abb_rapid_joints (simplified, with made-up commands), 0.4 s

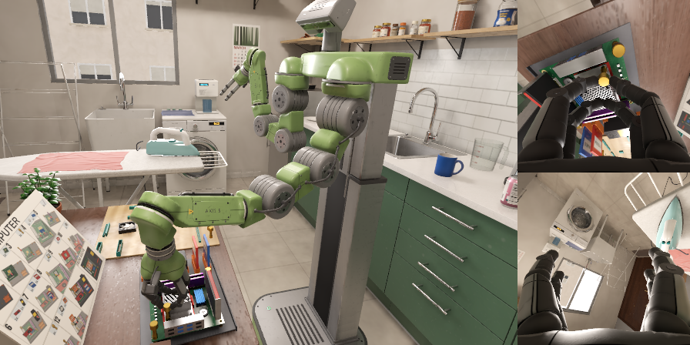R joints 72 -7 95 78 117 152 -3, 223 -630 1238, 24 -75 -62, 73 56 -39, 126, tips 18 -74 147, 18 74 147, -18 74 147, -18 -74 147. L joints 22 33 27 44 64 -142 -162, 592 363 841, -5 -17 -98, 95 -31 1, 13, tips 19 14 147, 18 -15 147, -18 -7 143, -18 7 143. Torso joints 657. Base. Camera 578 986 1381, -28 -90 -34, -96 29 4
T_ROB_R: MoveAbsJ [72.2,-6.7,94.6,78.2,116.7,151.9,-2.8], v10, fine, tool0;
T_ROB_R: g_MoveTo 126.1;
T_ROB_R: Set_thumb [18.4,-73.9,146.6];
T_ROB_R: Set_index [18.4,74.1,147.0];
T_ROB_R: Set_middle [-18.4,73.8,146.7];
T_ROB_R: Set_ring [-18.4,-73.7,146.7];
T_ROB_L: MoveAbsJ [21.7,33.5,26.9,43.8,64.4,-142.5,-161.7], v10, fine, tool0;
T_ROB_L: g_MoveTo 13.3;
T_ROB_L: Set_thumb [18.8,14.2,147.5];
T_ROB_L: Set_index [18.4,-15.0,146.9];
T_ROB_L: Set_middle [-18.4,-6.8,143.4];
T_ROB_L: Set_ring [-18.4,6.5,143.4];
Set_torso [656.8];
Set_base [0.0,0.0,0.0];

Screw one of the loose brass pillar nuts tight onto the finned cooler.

T_ROB_R: MoveAbsJ [72.0,-6.7,94.6,78.3,116.6,151.9,-2.7], v10, fine, tool0;
T_ROB_R: Set_thumb [18.4,-73.8,146.7];
T_ROB_R: Set_middle [-18.4,73.6,146.7];
T_ROB_R: Set_ring [-18.4,-73.6,146.7];
T_ROB_L: MoveAbsJ [22.1,25.8,35.8,44.7,58.4,-131.7,-123.6], v100, fine, tool0;
T_ROB_L: g_MoveTo 19.3;
T_ROB_L: Set_thumb [18.8,17.9,147.4];
T_ROB_L: Set_index [18.4,-17.9,147.2];
T_ROB_L: Set_middle [-18.4,-10.7,143.5];
T_ROB_L: Set_ring [-18.4,10.4,143.5];
Set_base [0.1,0.1,0.0];
